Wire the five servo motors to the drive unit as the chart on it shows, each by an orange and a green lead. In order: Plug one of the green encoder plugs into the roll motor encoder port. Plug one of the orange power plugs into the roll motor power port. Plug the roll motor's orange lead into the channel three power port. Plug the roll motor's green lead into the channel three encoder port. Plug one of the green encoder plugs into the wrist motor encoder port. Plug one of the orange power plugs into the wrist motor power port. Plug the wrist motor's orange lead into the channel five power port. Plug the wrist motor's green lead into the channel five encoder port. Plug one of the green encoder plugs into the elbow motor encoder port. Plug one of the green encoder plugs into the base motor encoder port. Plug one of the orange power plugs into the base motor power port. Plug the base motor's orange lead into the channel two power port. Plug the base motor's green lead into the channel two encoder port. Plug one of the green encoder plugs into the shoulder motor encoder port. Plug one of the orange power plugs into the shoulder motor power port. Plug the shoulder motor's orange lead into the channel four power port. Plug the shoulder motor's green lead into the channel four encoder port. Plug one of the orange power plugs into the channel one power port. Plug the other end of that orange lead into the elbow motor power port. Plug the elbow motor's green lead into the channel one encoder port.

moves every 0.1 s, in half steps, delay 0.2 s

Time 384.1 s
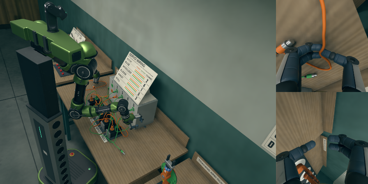C535 R533771534579557524547419536030t500476629i512522630m488523630e415751532 L419827737511599507527490596000t500505626i512493629m488494629e372733648

hold
hold
hold
hold
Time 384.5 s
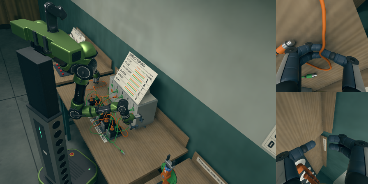C535 R533771534579557524547419536030t500476629i512522630m488523630e415751532 L419827737511599507527490596000t500505626i512493629m488494629e372733648

hold
hold
hold
hold
